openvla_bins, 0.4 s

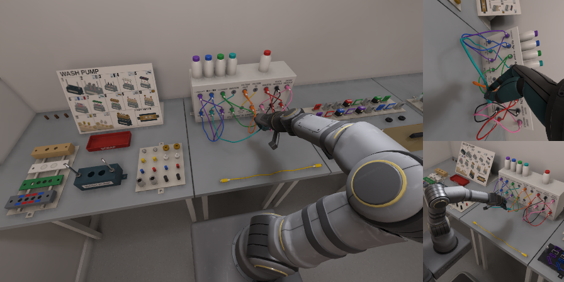R 205 -55 707, 26 30 92, -68 -62 39, 0, tips 13 31 105, 14 45 106, 5 37 56. Base. Head -10 51. Camera 675, 0 -63 -78

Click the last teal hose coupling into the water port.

96 65 137 122 88 57 0 128 128 128 128 128 128 128 128 127 128 128 128 128 128
